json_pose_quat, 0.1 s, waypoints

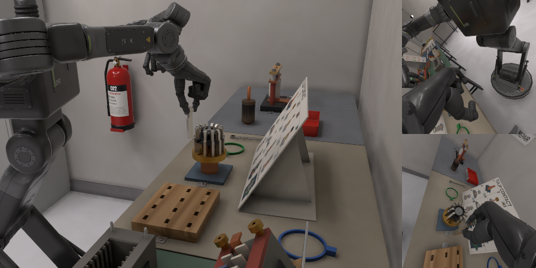R 477 -167 1135, 1 1 -100, 68 73 1, 4, tips 15 34 124, 16 60 125, 7 45 63, -10 41 57, -22 42 51. L 339 170 1152, 0 0 -100, 51 86 0, 30, tips 16 -16 107, 16 -78 108, 6 -43 74, -10 -40 66, -21 -39 59. Base. Camera 554 -1136 1430, -5 93 -36, 100 5 -1
{"right": {"position": [0.477, -0.167, 1.135], "rotation": [0.003, 0.366, 0.931, 0.006], "gripper": 0.004, "thumb": [0.015, 0.034, 0.124], "index": [0.016, 0.060, 0.125], "middle": [0.007, 0.045, 0.063], "ring": [-0.010, 0.041, 0.057], "little": [-0.022, 0.042, 0.051]}, "left": {"position": [0.339, 0.170, 1.152], "rotation": [0.000, 0.266, 0.964, 0.000], "gripper": 0.030, "thumb": [0.016, -0.016, 0.107], "index": [0.016, -0.078, 0.108], "middle": [0.006, -0.043, 0.074], "ring": [-0.010, -0.040, 0.066], "little": [-0.021, -0.039, 0.059]}, "base": [0.000, 0.000, 0.000]}

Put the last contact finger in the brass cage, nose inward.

{"right": {"position": [0.496, -0.124, 1.137], "rotation": [0.003, 0.373, 0.928, 0.008], "gripper": 0.000, "thumb": [0.016, 0.049, 0.119], "index": [0.018, 0.045, 0.120], "ring": [-0.010, 0.042, 0.056], "little": [-0.022, 0.041, 0.051]}, "left": {"position": [0.339, 0.171, 1.152], "rotation": [-0.001, 0.263, 0.965, -0.004], "middle": [0.006, -0.043, 0.073], "little": [-0.021, -0.039, 0.060]}}
